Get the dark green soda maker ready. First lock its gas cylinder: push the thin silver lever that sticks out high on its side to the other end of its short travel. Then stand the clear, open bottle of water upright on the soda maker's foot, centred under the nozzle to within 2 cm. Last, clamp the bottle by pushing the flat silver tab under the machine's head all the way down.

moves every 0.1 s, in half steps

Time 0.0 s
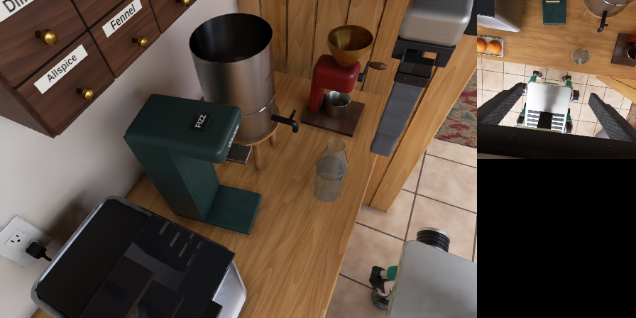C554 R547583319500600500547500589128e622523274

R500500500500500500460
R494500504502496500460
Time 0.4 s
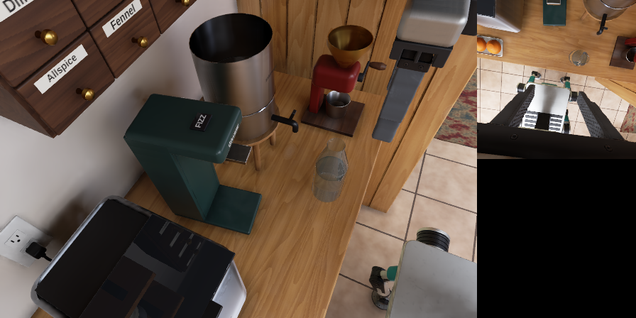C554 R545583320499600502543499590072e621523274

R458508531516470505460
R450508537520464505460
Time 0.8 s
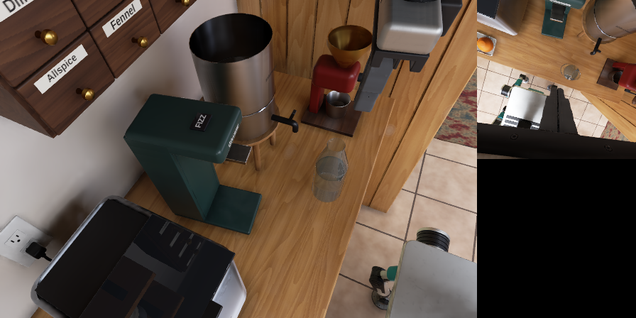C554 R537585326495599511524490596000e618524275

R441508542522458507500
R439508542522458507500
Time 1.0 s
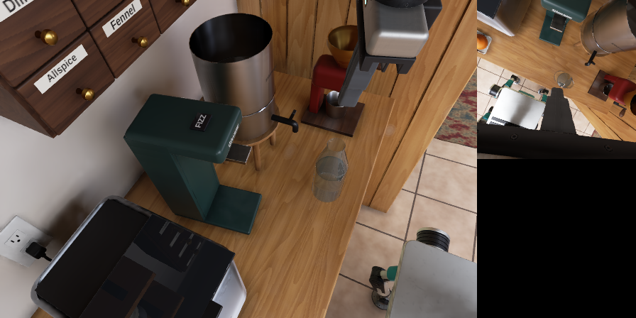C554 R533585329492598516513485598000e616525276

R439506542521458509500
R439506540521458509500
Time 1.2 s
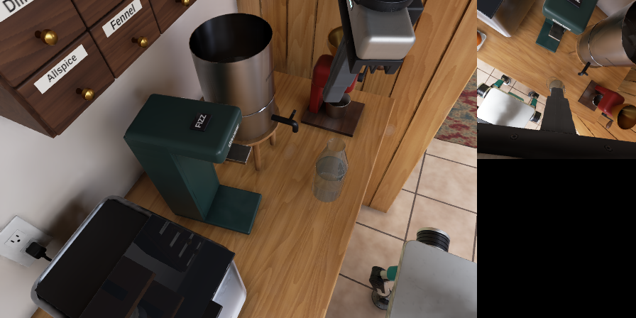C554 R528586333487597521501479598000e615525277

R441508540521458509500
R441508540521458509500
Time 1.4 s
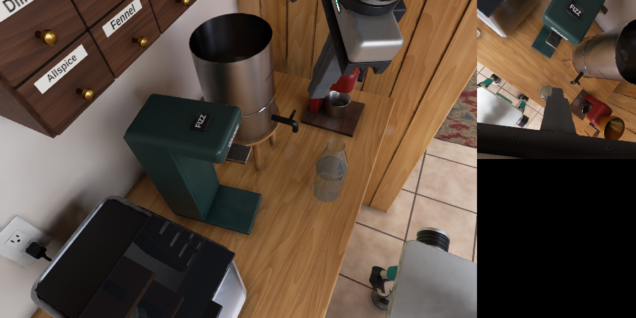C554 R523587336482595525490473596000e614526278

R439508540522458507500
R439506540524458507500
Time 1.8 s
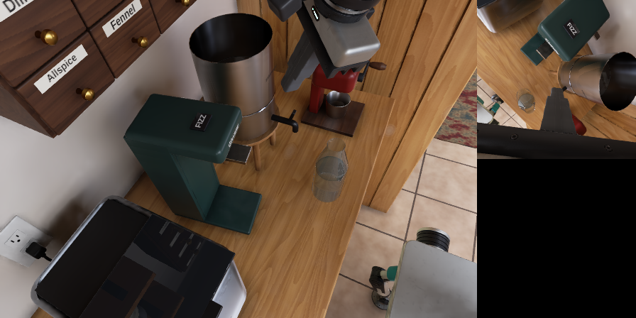C554 R513588343472591531469461587000e611527280

R440506538521456509500
R438506538521458509500
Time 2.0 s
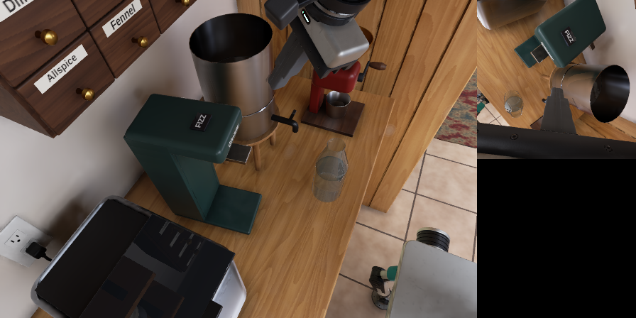C554 R508588346466588532460455580000e610527281

R440504538521458509500
R438506536521458509500
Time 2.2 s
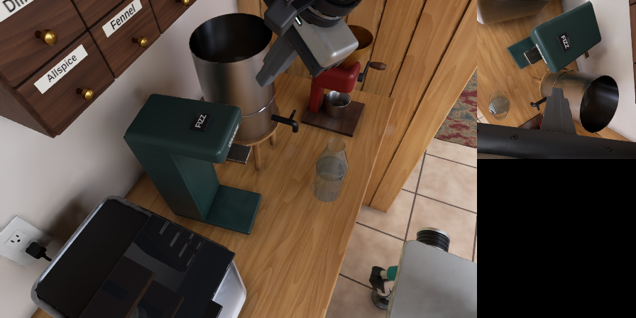C554 R503589349460586533452450572000e609528283

R440506538521458509500
R440506536521458509500
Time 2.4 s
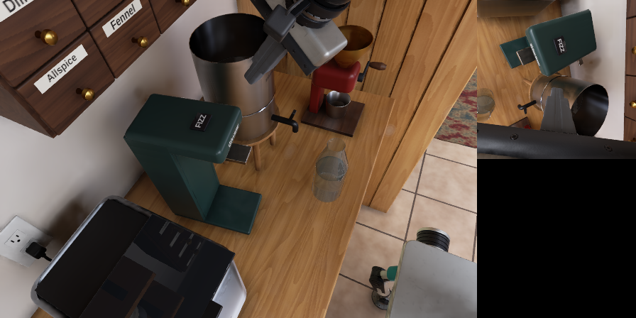C554 R498589352454583533445445563000e608529285

R440504536523458509500
R440504534522458507500
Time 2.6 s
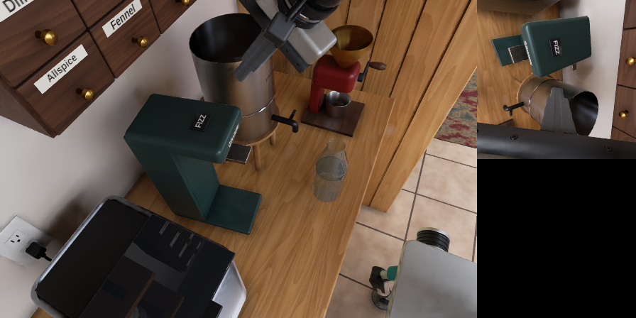C554 R493590355449580532439440552000e607530288

R444504533520460507500
R452504527518468507500
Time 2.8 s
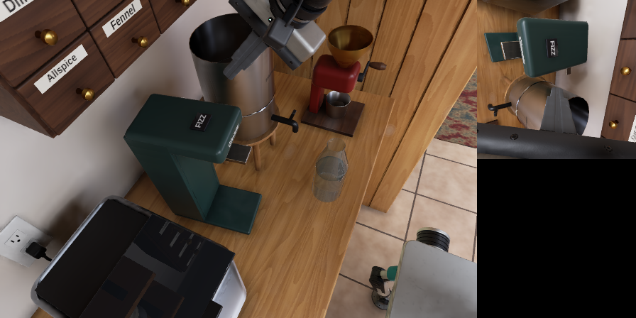C554 R489590358444577530435436541000e605532291

R465502522514476507500
R477502513508484504500
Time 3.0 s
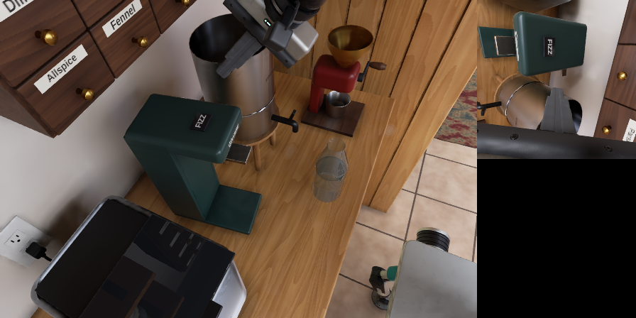C554 R486590360441575530433434535000e604534294

hold
hold
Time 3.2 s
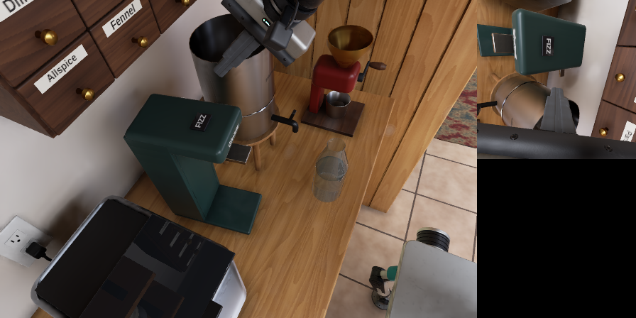C554 R485590360440574529433433533000e604534295

hold
hold
R482512505
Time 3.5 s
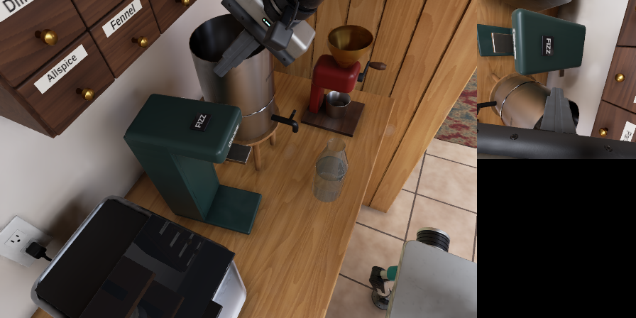C554 R485590360440574529433433532000e604534295

R463524512500498500500
R443538517
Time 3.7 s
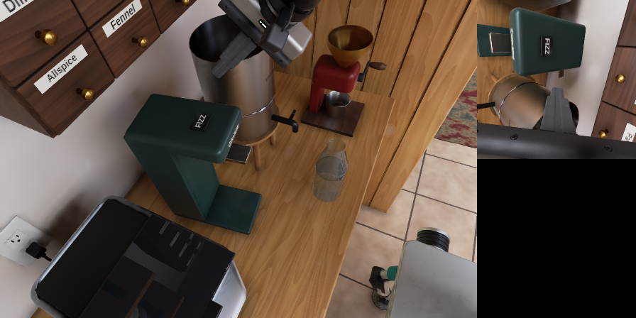C554 R483592361440574528433433532000e602536297

R433544522
R427548522502498500500
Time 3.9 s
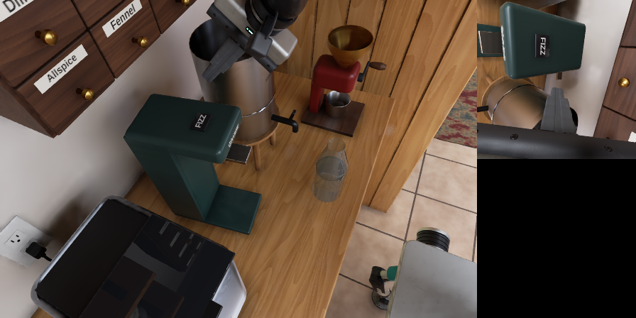C554 R477595362440575528433433532000e597540299

R424550525
R422550525
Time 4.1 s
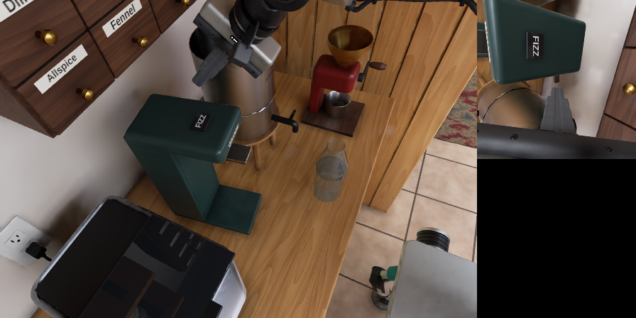C554 R471599365440575528432434531000e591545302

R424548523500498502500
R435544520
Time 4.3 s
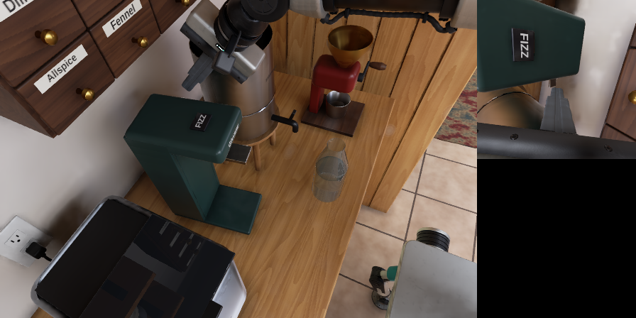C554 R465603367440575528432434531000e585551305

R447540517
R463534512
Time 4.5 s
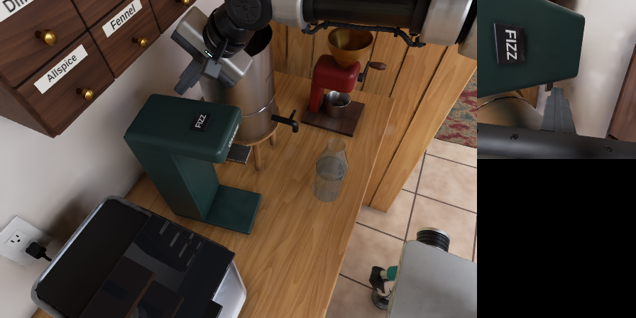C554 R460607368439575527432433531000e581557307

R476530507
R488528505
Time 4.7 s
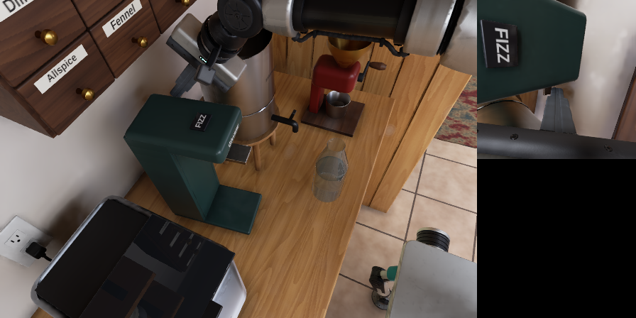C554 R458610369439575527432433531000e578561307

R494528504
R498530500
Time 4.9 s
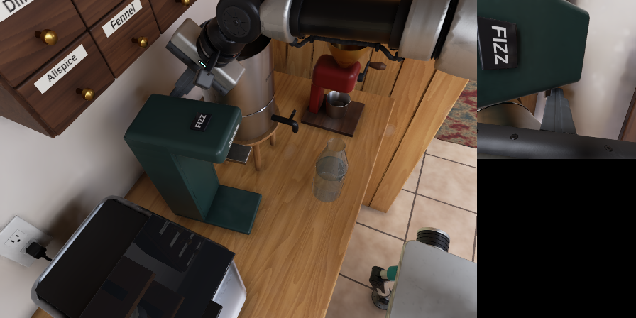C554 R457612369439574527432433531000e578561308

R500528500
hold
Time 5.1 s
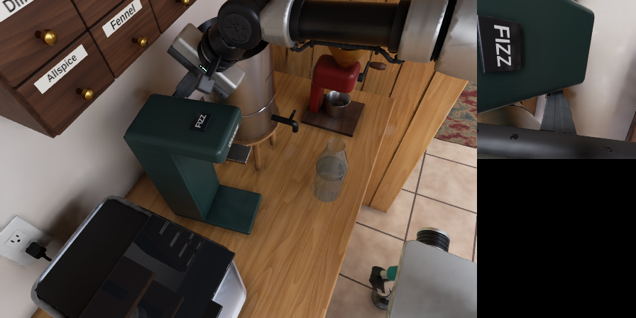C554 R457613369439574527433433531000e578561308

R500514500
hold
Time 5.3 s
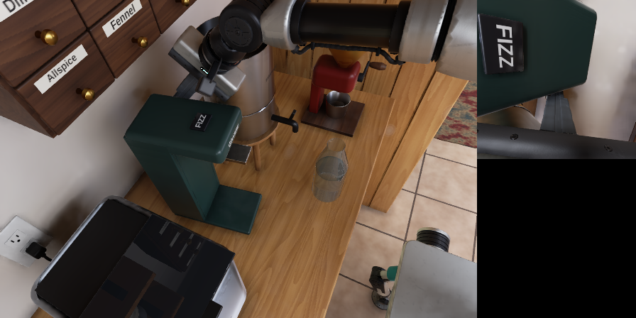C554 R457614369438574528433432530000e578561308

hold
R510488499
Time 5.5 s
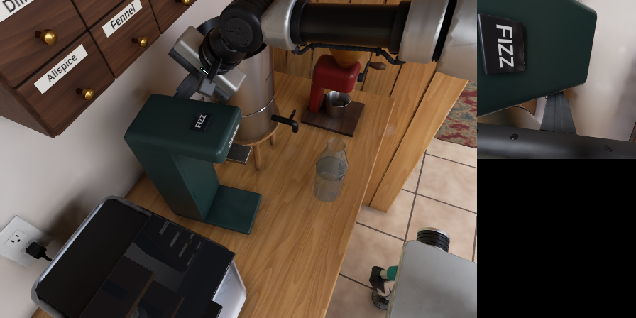C554 R457614369438574528433432530000e578561308

R522468493
R545444485496502500500
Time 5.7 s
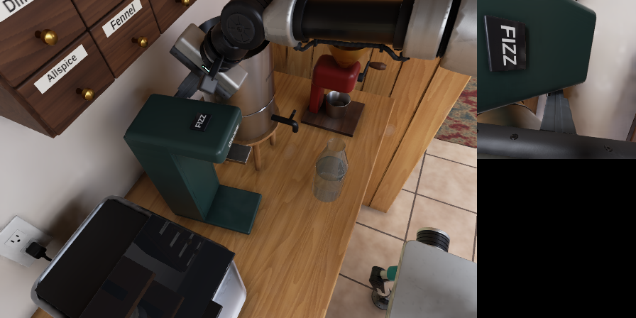C554 R459612369439574527433433531000e579559307

R568428476490504501500
R590436467482510505500
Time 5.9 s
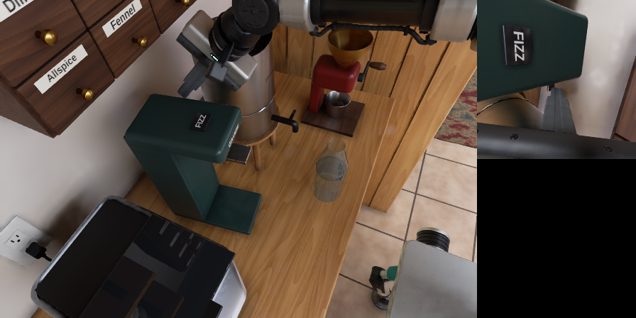C554 R465606367438574526434433534000e584554306

R609450461474514506500
R621460455470516506500
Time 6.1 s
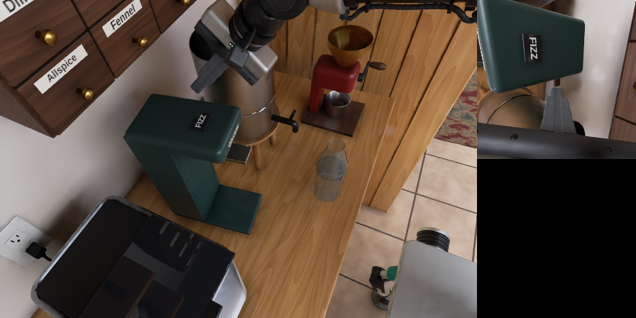C554 R474602363438575523437434541000e592545304

R625468454468516506500
R629480458466516506500
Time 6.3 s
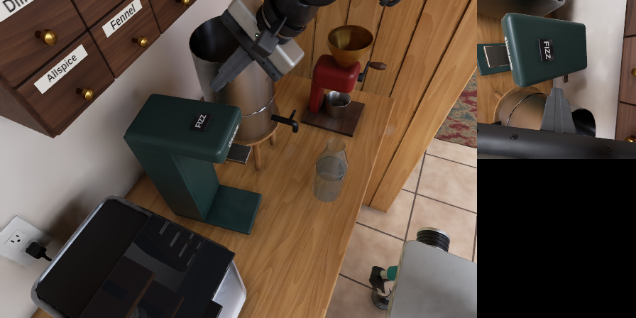C554 R484599360437575520441437550000e601538301

R629492462465516508500
R622508469463518508500
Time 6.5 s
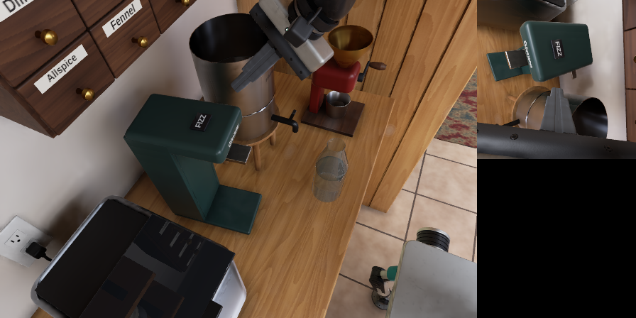C554 R494599357436575516445440558000e611533298

R612524475461520508540
R607542483459520508540
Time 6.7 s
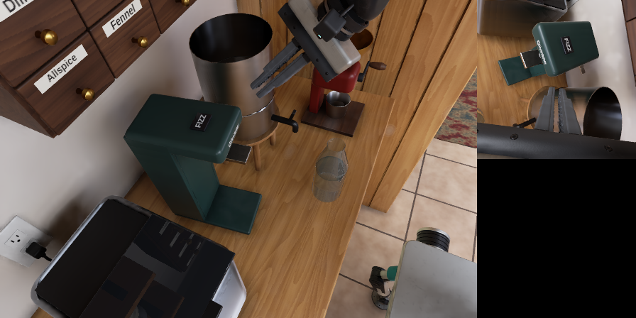C554 R503601354435575512450446568019e618529296

R607556489457520509540
R611564493457522509540
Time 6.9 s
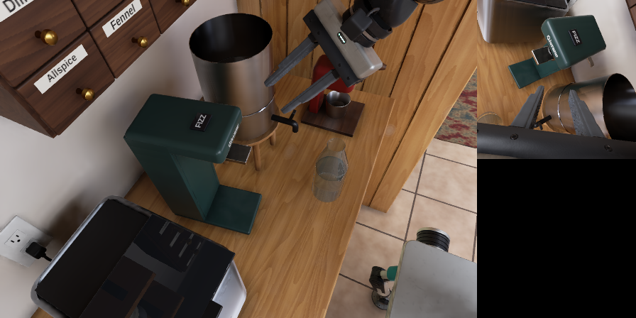C554 R512605354433574507456453576058e623528294

R611568493459522510540
R611570493459522510540
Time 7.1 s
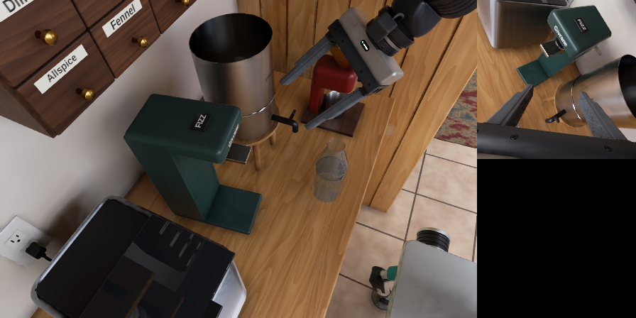C554 R521611353431572503462461584098e627527294

R611570493459522512540
R609570495457522511500
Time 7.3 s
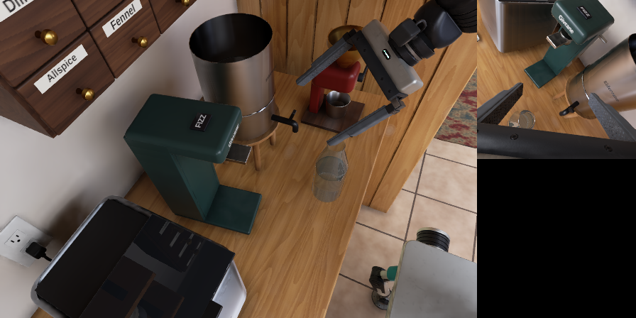C554 R531617352429570499469470590128e631526293

R605570494459520510500
R590566496459520510500
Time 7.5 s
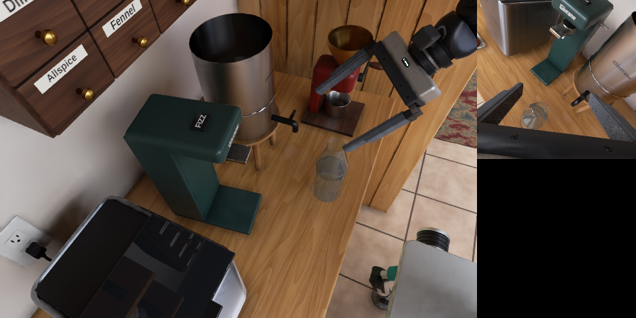C554 R539622352426567495476480595128e634526295

R574564495463518510500
R556574497467516508500
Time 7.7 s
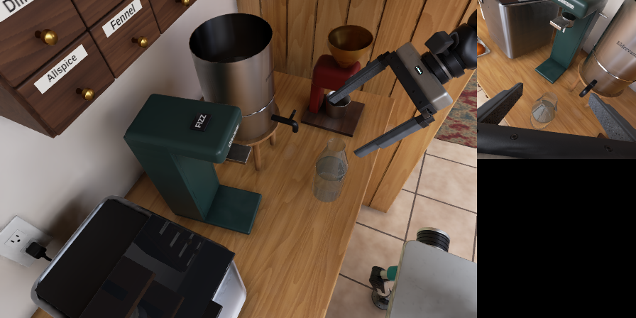C554 R545628351424564493481489598128e637527297

R542586497476512505500
R526582498482510503500
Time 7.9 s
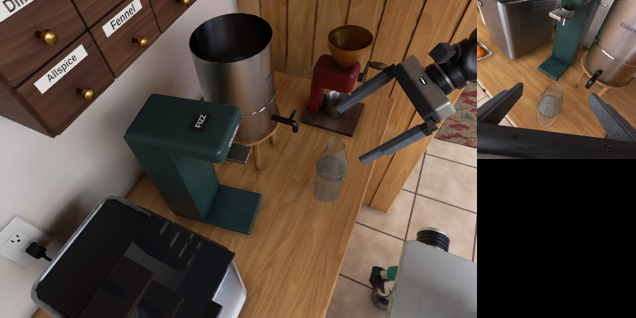C554 R548635351423563491485496599128e638530302

R516564499488508503500
R506538498492504502500
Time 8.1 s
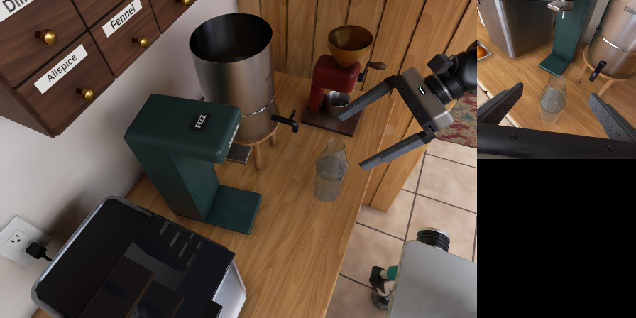C554 R549640351422561490487499599128e639532307

hold
R500506500
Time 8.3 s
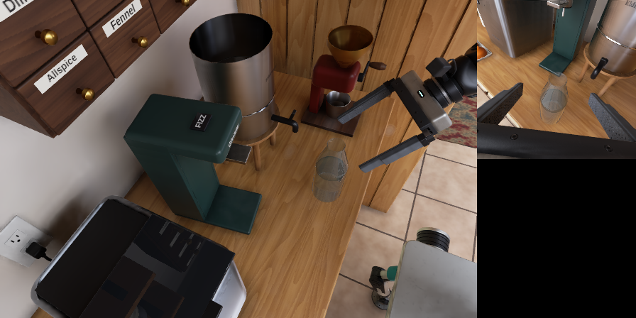C554 R549641351422561490487500599128e640533309

R500502500
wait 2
R494524500
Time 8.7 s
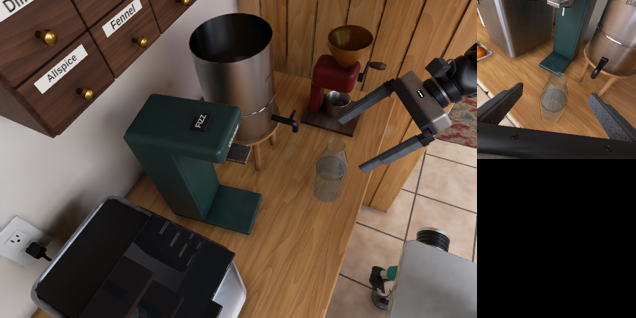C554 R549641351422561490487500599128e640533309

R486550497
R476584497
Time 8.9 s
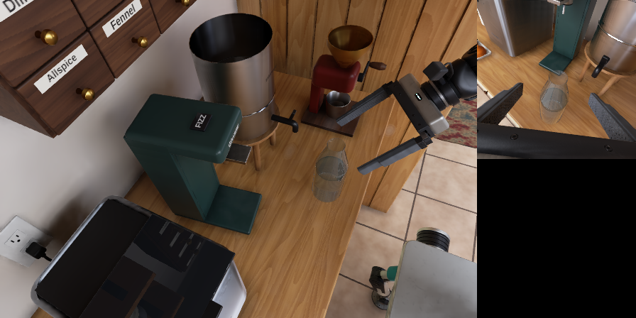C554 R549644351422561490487500599128e640535312

R470606494e489562583
R466610494
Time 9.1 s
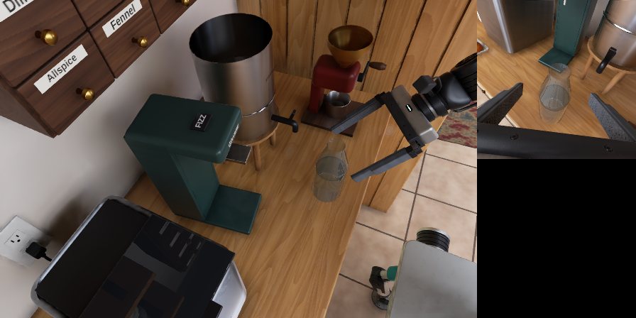C554 R546652350422561489487500599128e639540319

R466604494
R464592494
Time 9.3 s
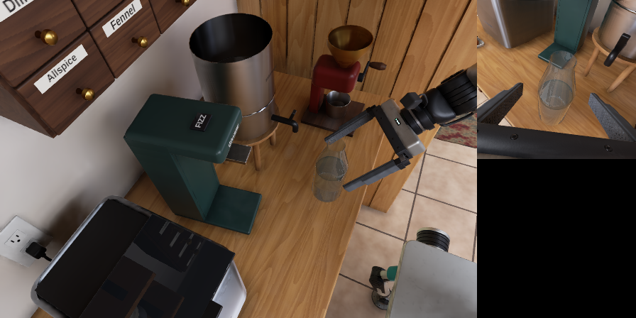C554 R543661350422561489487500599128e638546326

R464580494
R466566494
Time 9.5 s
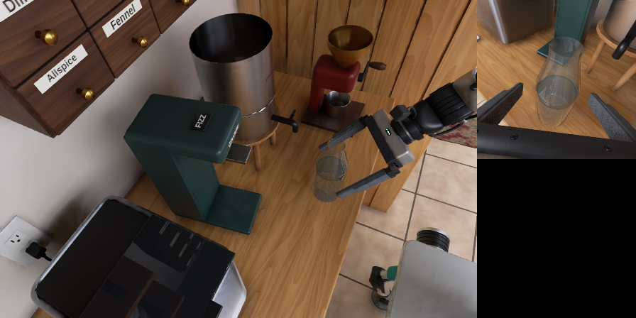C554 R540668350422561489487500599128e637551331

R472550496
R484532499
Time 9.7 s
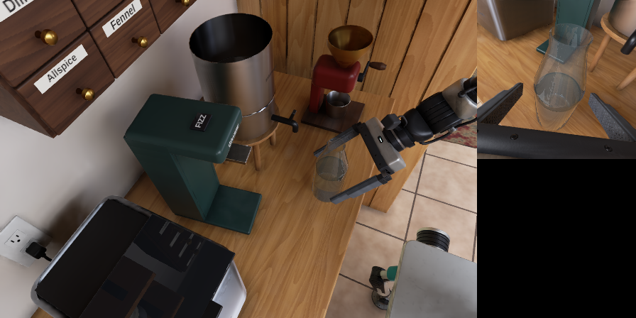C554 R538673349422561489487500599128e636556335

hold
hold
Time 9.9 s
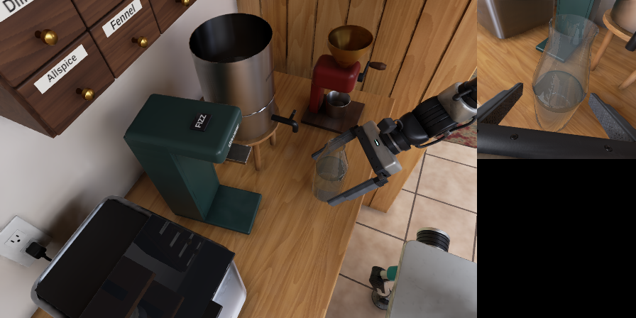C554 R537675349422561489487500599128e636557336

hold
hold
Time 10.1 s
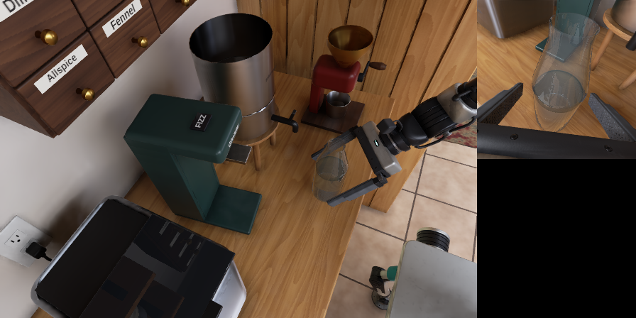C554 R537675349422561490487500599128e636557336

R498500500500500500460
R498500500500500500460
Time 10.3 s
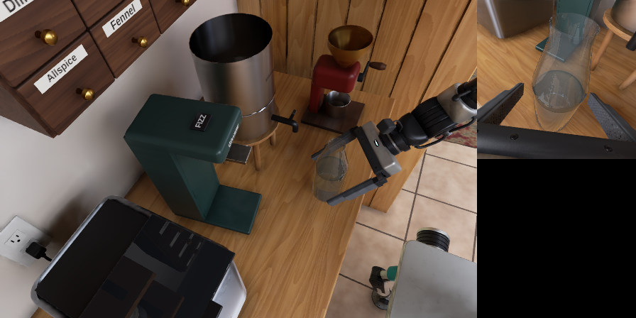C554 R537675349422561490487500599114e636557336

R500500500500500500460
R500500500500500500460
